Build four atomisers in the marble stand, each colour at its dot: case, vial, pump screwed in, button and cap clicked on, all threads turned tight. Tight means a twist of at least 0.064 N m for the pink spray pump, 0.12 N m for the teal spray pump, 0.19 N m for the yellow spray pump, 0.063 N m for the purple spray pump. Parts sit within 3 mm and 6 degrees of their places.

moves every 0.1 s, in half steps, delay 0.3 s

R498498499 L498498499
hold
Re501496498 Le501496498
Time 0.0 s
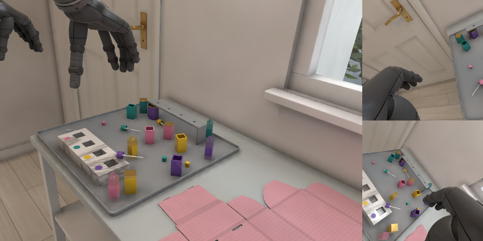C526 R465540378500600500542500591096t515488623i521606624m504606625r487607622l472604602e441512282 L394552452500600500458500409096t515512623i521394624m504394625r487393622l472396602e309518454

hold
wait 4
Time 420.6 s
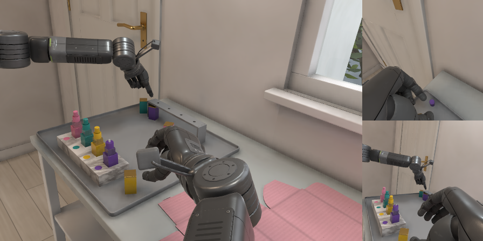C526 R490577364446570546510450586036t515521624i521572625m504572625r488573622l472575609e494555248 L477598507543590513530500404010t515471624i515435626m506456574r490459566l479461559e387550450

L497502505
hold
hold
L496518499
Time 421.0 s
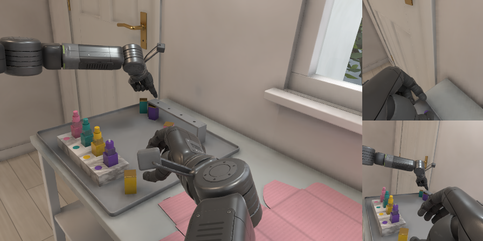C526 R490577364446570547510450586036t515521624i521572625m504572625r488573622l472575609e494555247 L479601513544587521542500409010t515471624i515435626m506456574r490459566l479461559e397553444

L496536499
L496546499
L498538501
L498532499
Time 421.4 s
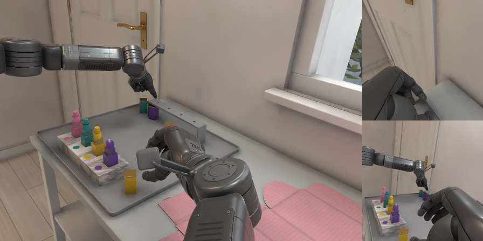C526 R490577364446570547510450586036t515521624i521572625m504572625r488573622l472575609e494555247 L478603513544587521542500409010t515471624i515435626m506456574r490459566l479461559e397553444

L498524499
L496514499
hold
hold
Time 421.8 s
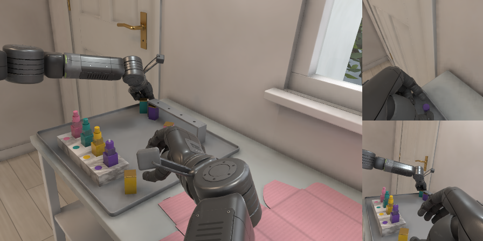C526 R490577364446570546510450586036t515521624i521572625m504572625r488573622l472575609e494555247 L478611513544587521542500409010t515471624i515435626m506456574r490459566l479461559e399558442

Lt500497500i500504500
Lt500495500i501506500
Li501506500
Lt500494500i501506500
Lt499494500i500506500
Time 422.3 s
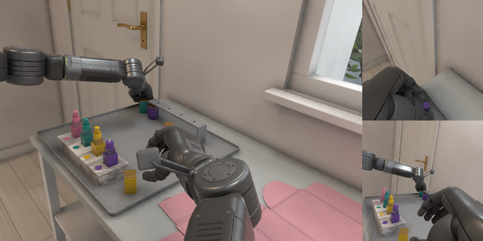C526 R490577364446570547510450586036t515521624i521572625m504572625r488573622l472575609e494555247 L478612513544587521542500409010t515471624i515436626m506456574r490459566l479461559e399559441

Lt499496500
Lt500494498i501505498m500500499
Lt500491497i501507497m500500497r500500497l500500498
hold
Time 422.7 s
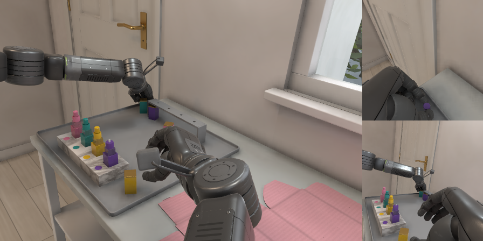C526 R490577364446570547510450586036t515521624i521572625m504572625r488573622l472575609e494555248 L478612513544587521542500409003t516468625i516442626m506456574r490459566l479461559e399559441

Lt500489497i501508498m500500497r500500497l500500497
Lm500500497r500500497
Lm500500497l501499498
Li502509497m500500497r500500497l501499498
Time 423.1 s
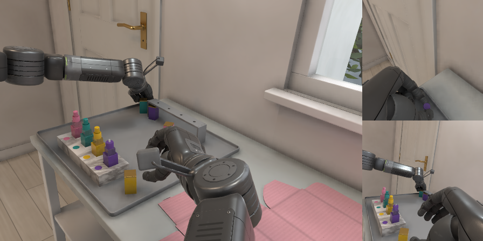C526 R490577364446570547510450586036t515521624i521572625m504572625r488573622l472575609e494555248 L478612513544587521542500409002t516467625i516444626m506456572r490459564l479460558e399559441

hold
L496484499m500500497r499499498l500500498
L497460497500504500500e483474515
L495434481499510498500t500491498i500508498
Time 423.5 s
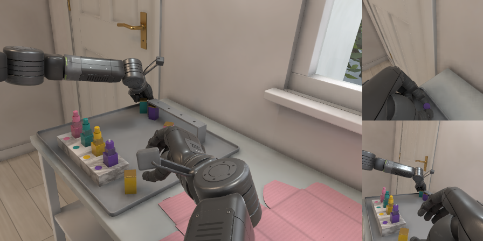C526 R490577364446570547510450586036t515521624i521572625m504572625r488573622l472575609e494555248 L478612513544587521542500409002t516467625i516444626m506456568r490459560l479460555e399559441

L490424453499516498500t501492498i500506498m500500501r500499500
L485428427500522500500i501507498r500500501l500500501
L482434408500526500500m500500502
L480446392500530500500r500500501e424474533
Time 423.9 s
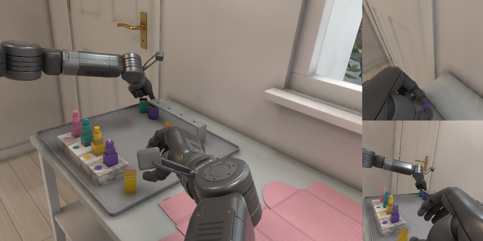C526 R490577365446570546510450586036t515521624i521572625m504572625r488573622l472575609e494555248 L478606512545587520540500408002t515466625i516443626m506456566r490459559l479460553e395555445

L480454383499532498500t502492498i501509497e430476527
L479462379498534501500t502491498e441480520
L479466379498534501500i501510497m500500499r500500499e450486513
L480472379498536501500t501490497l501500499e457490509
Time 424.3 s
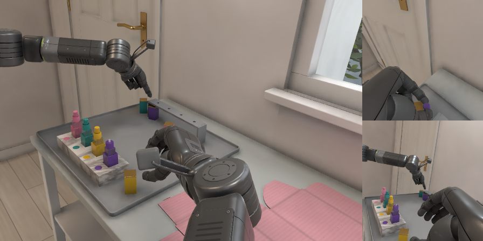C526 R490577364446570547510450586036t515521624i521572625m504572625r488573622l472575609e494555247 L475594496547587513525501403002t515466625i516443626m506456567r490459560l478460554e380549453

L480474379499536498500m500500498r500499499e465492507
L480478377499536498500e470494506
L479480375498536501500e479494506
L480484377498536501500e485494504
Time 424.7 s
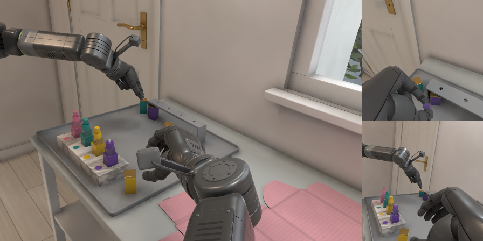C526 R490577364446570547510450586036t515521624i521572625m504572625r488573622l472575609e494555248 L471587472549587502503501400002t515466625i516443626m506456567r490459559l478460554e370546456

L480488377498536501500e494496502
L480488377499534498500e500496500
L479490375499532498500e512496497
L479494375498530501500
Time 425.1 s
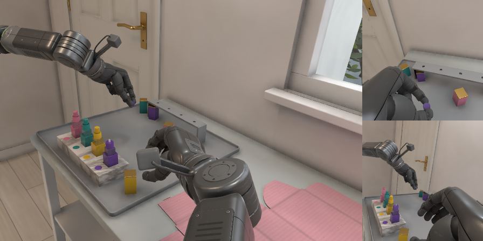C526 R490577364446570546510450586036t515521624i521572625m504572625r488573622l472575609e494555248 L467584448548587490480500402001t516466625i516443626m506456566r490458559l479460553e365545457

L482500383498528501500
L483506395498526501500t500493498i501508497
L484510417500520500500m500500501l500500501
L490512445500512500500t501493498r500501501e522504496
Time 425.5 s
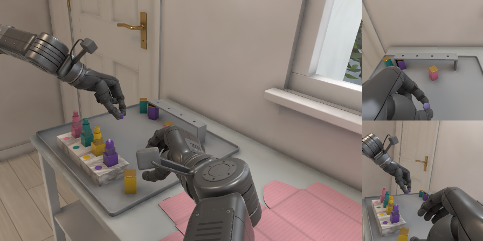C526 R490577364446570547510450586036t515521624i521572625m504572625r488573622l472575609e494555248 L464582424546587480460501408001t516466625i516443626m506456566r490458559l479460553e367544457

L493508473500506500500i501507498m500500502
hold
hold
hold
